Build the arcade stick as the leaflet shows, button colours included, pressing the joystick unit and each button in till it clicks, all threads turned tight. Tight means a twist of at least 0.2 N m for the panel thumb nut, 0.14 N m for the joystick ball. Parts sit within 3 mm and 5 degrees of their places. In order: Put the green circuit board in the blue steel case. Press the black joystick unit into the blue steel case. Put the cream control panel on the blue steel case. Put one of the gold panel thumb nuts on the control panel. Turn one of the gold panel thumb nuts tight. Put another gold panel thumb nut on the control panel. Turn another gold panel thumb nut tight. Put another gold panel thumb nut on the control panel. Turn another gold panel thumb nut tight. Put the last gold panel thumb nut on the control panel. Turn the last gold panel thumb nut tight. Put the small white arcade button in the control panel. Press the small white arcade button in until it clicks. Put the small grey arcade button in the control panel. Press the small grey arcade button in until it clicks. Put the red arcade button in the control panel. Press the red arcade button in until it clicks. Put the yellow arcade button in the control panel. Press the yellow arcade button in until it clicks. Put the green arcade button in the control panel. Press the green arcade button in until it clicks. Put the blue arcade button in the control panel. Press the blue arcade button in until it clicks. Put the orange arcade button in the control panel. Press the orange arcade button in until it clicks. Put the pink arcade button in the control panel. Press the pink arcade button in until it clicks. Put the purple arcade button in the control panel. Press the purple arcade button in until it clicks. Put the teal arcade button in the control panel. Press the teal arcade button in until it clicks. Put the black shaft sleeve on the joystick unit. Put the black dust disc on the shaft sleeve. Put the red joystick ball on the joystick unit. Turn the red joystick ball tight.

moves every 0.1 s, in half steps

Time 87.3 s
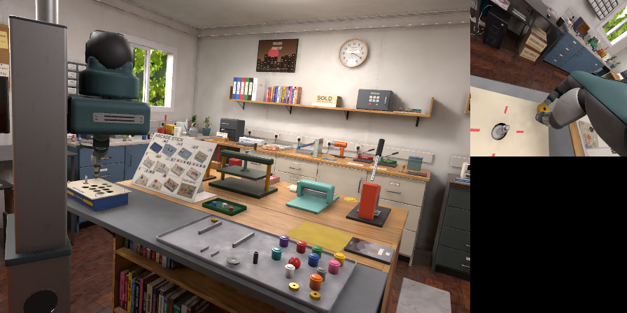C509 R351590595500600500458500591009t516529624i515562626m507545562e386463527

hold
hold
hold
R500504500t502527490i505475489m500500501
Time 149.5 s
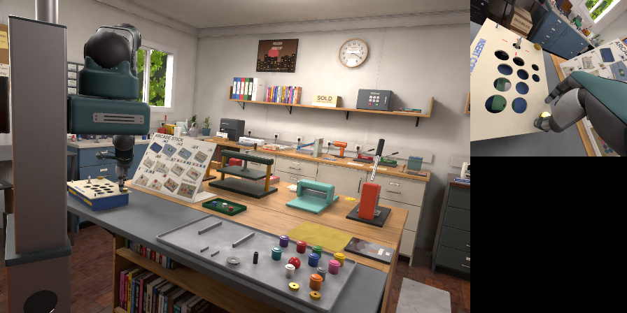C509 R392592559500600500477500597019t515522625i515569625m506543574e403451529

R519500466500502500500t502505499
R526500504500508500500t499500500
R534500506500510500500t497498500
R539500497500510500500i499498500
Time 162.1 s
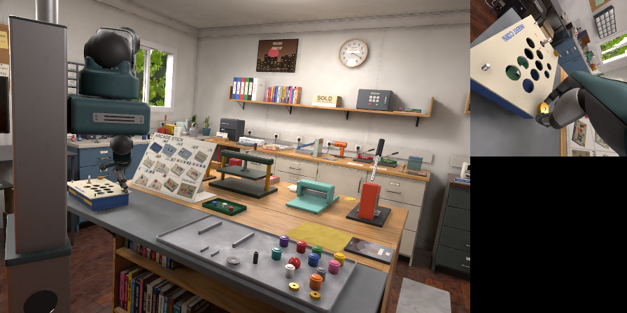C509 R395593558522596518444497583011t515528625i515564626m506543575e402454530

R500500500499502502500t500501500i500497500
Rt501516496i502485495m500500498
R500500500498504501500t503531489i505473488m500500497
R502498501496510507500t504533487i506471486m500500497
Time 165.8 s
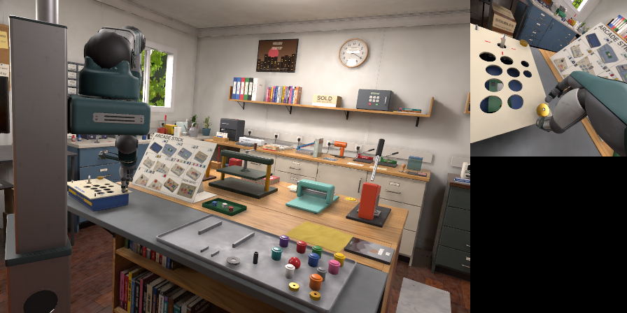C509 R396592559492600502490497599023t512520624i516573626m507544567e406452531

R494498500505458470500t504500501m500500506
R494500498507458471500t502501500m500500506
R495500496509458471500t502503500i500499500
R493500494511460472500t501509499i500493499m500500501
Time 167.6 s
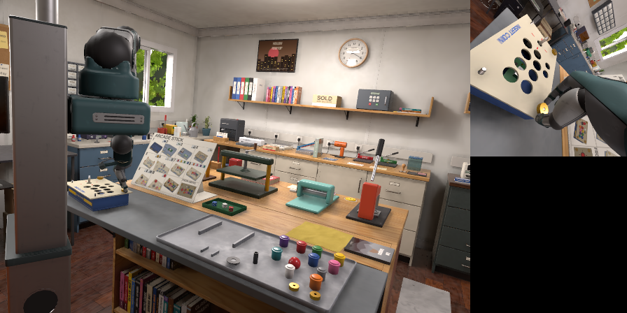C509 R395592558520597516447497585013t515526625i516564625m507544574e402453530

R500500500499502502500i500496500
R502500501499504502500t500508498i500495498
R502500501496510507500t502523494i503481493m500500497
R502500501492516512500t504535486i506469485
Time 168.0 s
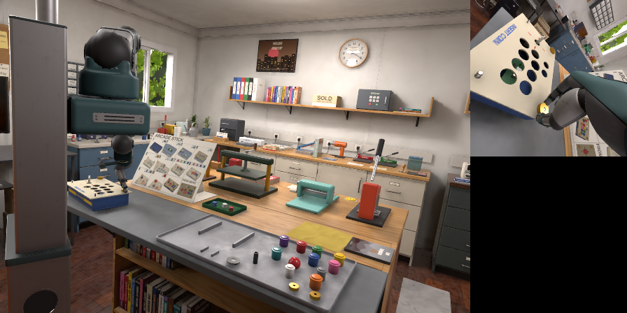C509 R395592558517598513452497588010t515528624i515562625m507544573e403453530

R501498502493520515500t504538483i507465482m500500497
R501498502493520515500i507465481m500500497
R501498502494520513500t504537483m500500497
R502498501496520513500m500500497
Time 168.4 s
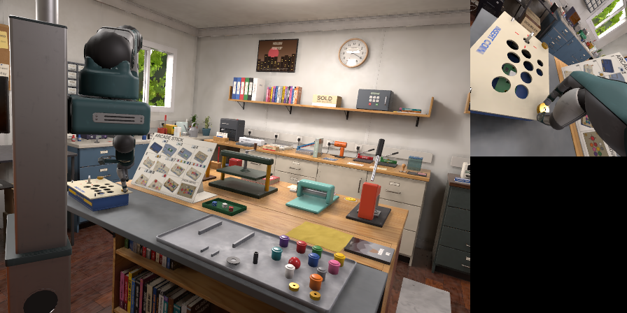C509 R395592558510599506464497593008t514529624i516561625m507544570e404452530

R502498501496518513500i507466482m500500497
R502500501496518513500
R502498501496518513500t507537483m500500497
R502498501498518512500
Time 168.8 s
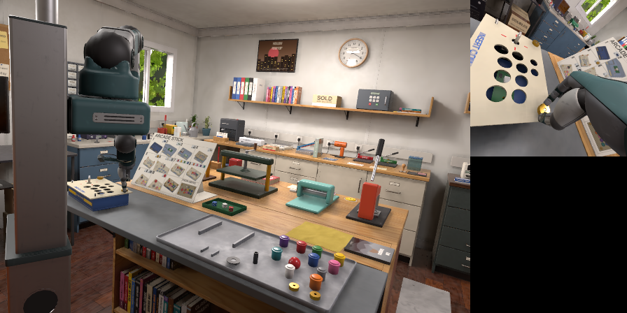C509 R395592558499600502480497598008t511530624i516561624m507544566e405452530

R502500501498516512500t510537483m500500497
R502498501498516512500
R504498501498518512500
R504500501498516512500m500501498
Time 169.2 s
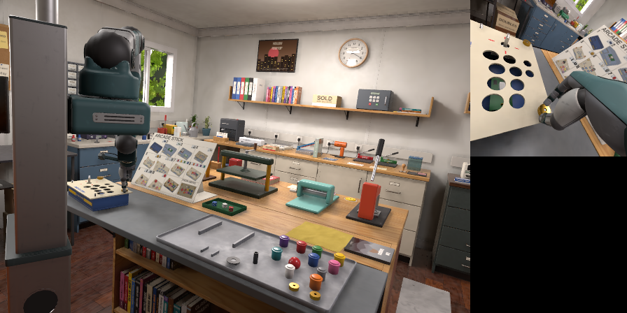C509 R395592559490600502492497600007t509530624i516560624m507544564e406453531

R502500499498516512500
R502500499500516513500t514537483
R504500499501514511500
R504500499501514511500
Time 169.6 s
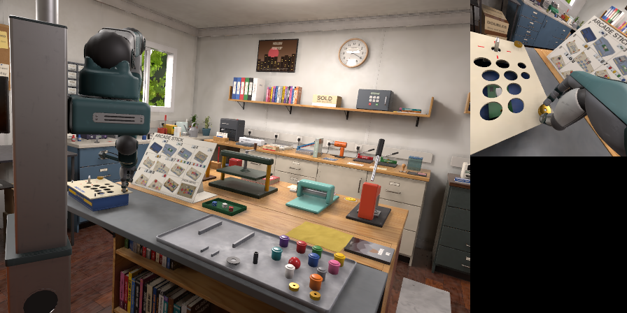C509 R395592559483599503502497600007t508530623i516560624m507545562e406454531

R504500499501514511500
R504500499501512511500t516537482i506468483
R502500501500508506500
R502500501
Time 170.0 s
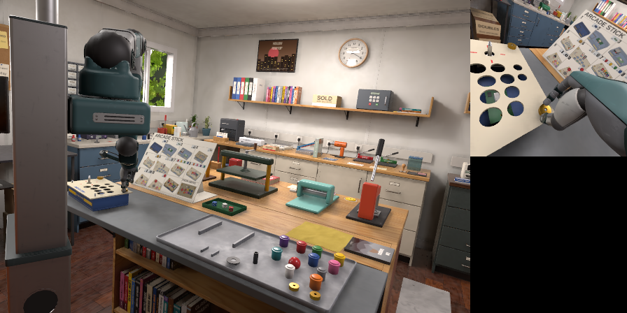C509 R395592558477597505511498599007t508531623i517560625m507545562e407455531

Rt518536482i506467482
hold
Rt514528489i503474488
R504498501501498498500t505510498i501491497
R504498501500494494500t500499500i500501500
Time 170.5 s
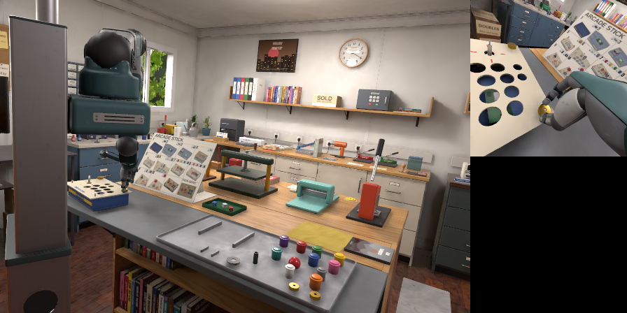C509 R396592558478598505509497600008t508530623i518561625m507545562e407455531

R502498501500492492500t500497500i499503500
R502498501500490492500t500496499i500505500
R500498500500490492500t504490500i499512500m500499505
R498496499500490492500t505491501i498511500m500498507
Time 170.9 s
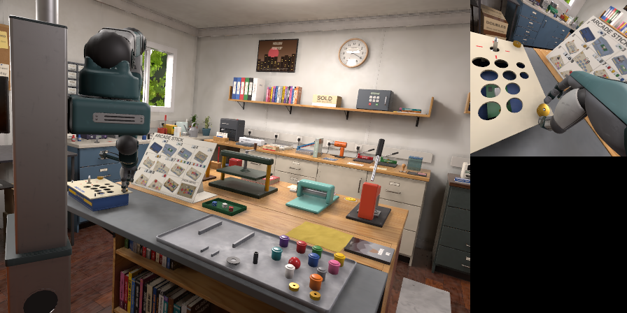C509 R396592559483599503503497600016t509525623i517567625m507545563e407454531

R498490499500490492500t505495501i498506500m499499509
R500486500500492494500
R500490500t502501500m500500505
Rm500500503
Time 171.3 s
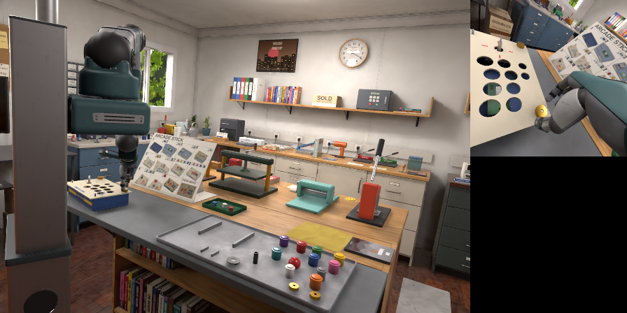C509 R396590558487599503497497600023t514520624i515573625m506543573e407451530

hold
Rt501500501
R500496500i500501500
R502480501t501505500i500495500m500500499
R507462498t500501500i500501501m500500501
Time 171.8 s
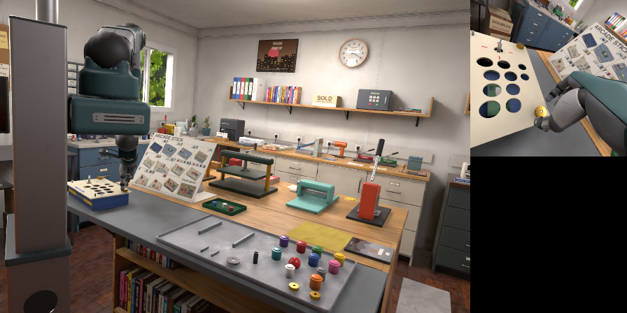C509 R396589559487599503497497600023t515520625i515574625m506543574e407449530

R534458491498508499500i500500501
R564464488498516499500i500501500m500500501
R587480480500522500500t500499500
R598496471500524500500
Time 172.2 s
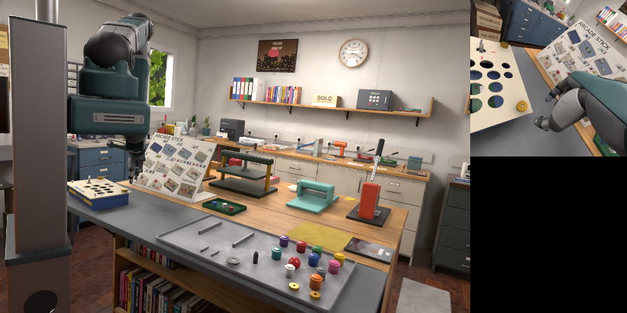C509 R408581556488599504507497600022t515521624i515573625m506543575e415442528

R599504456501526498500
R594504443499524498500
R589504433499524498500
R583504427499524498500
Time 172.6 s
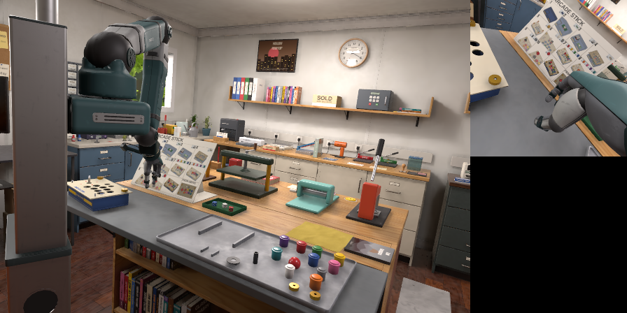C509 R427582545490599505526498597022t515521624i515573625m506543575e431444529

R581504424499526498500
R581504424499528498500
R582504422499530498500
R580504422499532498500
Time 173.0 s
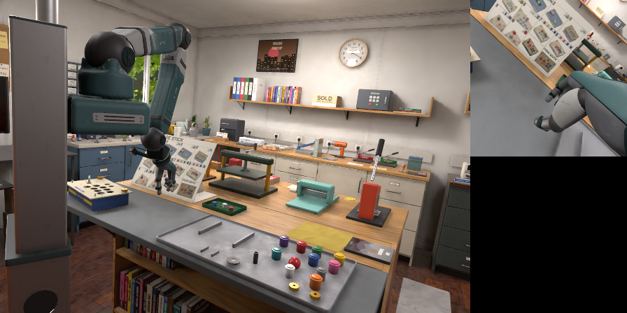C509 R444582529492599507545498589022t515521624i515573625m506543575e449448526

R580504422499534498500
R579504424497536497500
R579504424497536497500
R577504425499536498500
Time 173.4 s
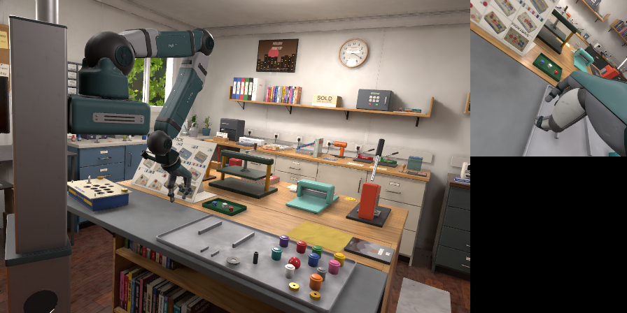C509 R461583513495600507567498574022t515521624i515573625m506543575e470452517

R574504426498538499500
R574504426496538499500
R576504427497536497500
R576502427497536497500
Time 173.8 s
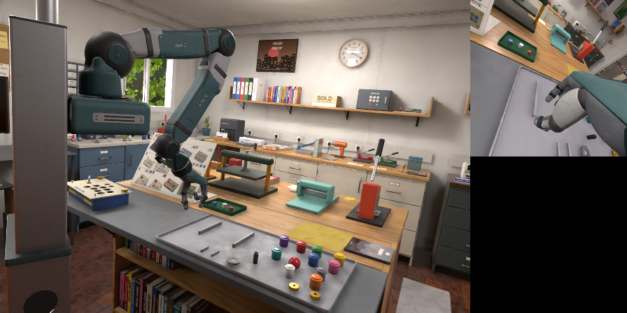C509 R474584500497600507583499556022t515521624i515573625m506543575e487453500

R577502425496536499500
R578504421496536499500
R579504419496536499500
R580502420498534499500
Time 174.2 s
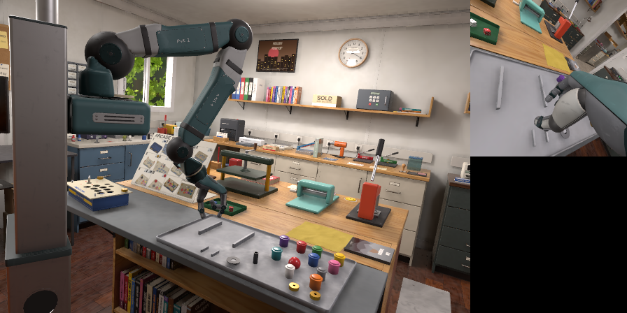C509 R492585482499600505596499529022t515521624i515573625m506543575e498451479

R580502420496530499500
R579502419496528499500
R578502421498526499500
R579502419498524501500
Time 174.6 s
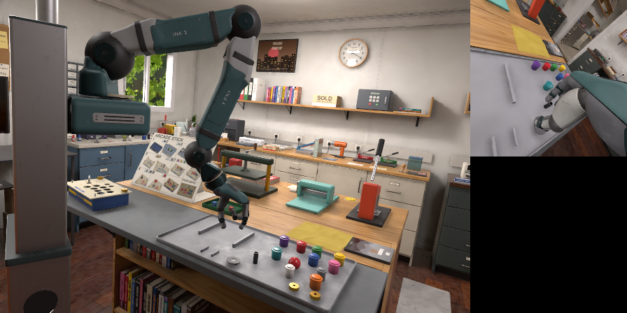C509 R510585466500600504600499507022t515521624i515573625m506543575e502447460

R577502419496522501500
R577504419496520499500
R576502420498518499500
R576502420498516501500
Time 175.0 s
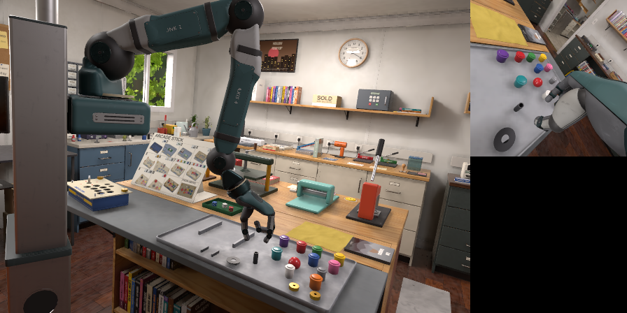C509 R524586451500600502600500494022t515521624i515573625m506543575e502446446

R576502420498514501500
R573506424498514499500
R564516434498510499500
R552526447498508499500
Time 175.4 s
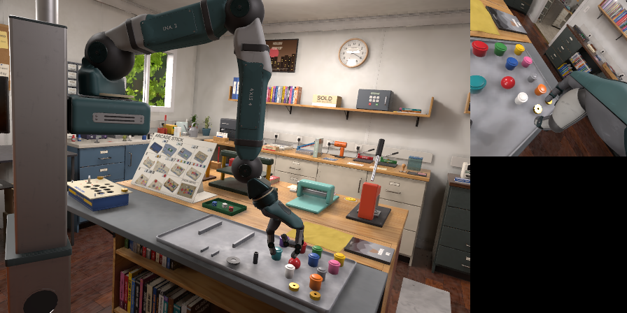C509 R542588434499600501598501482022t515521624i515573625m506543575e501448437

R531536466
R514538481498502499500
R503526490
hold
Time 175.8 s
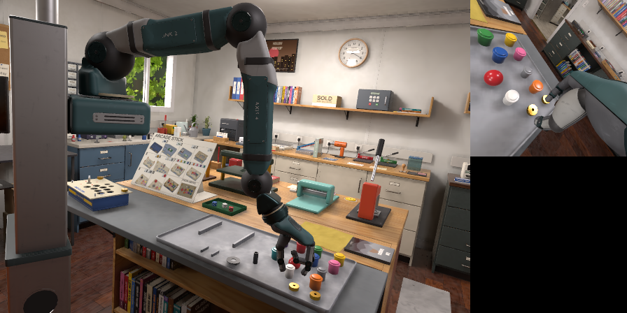C509 R547595429499600500598501480022t515521624i515573625m506543575e503456434

hold
hold
hold
R511508505500498500500
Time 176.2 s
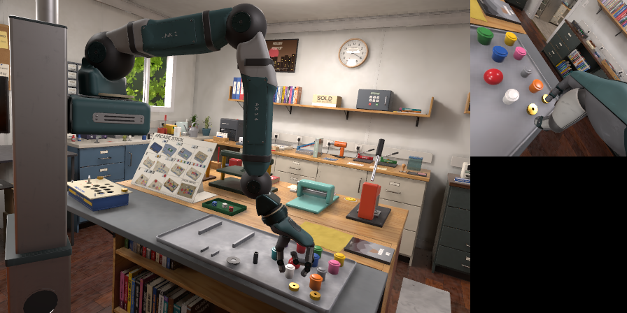C509 R547595429500600500598500480022t515521624i515573625m506543575e503456434

R518518510
R515524507500498500500
R507526504
R502526501
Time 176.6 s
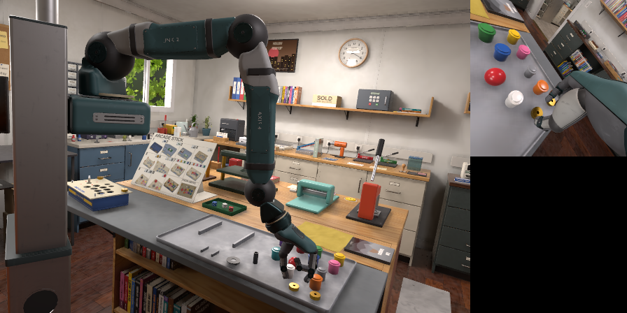C509 R549600430499600500598501482022t515521624i515573625m506543575e504461435

R500526500t500505500i500496500
R500526500
R500524500t500505500i500496500
R498514499t500504500i500495500
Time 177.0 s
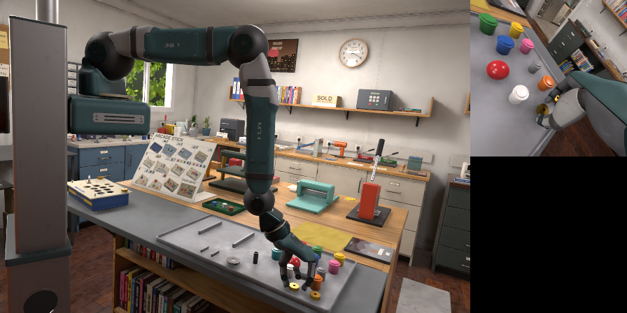C509 R549606430499600500598501482015t515526624i516569625m506543575e505466435

R500504500t500504500
Rt500504500i500495500
Rt500505500i500495500
Rt500502500i500495500
Rt500503499i500497499
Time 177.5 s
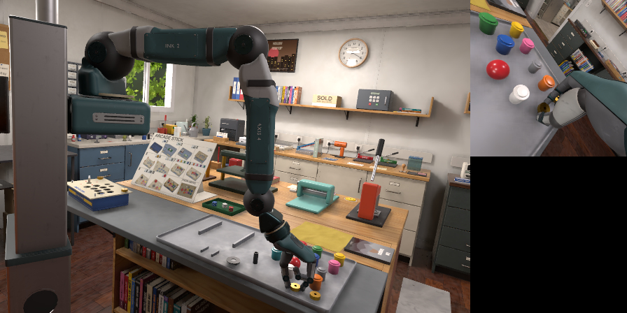C509 R549606430500600500598500482010t515529625i515564626m506543575e505467435

Rt501509497i501491497m500500497
Rt501515495i502486495
Rt501516495i502486495m500500497
Ri502485495m500500497
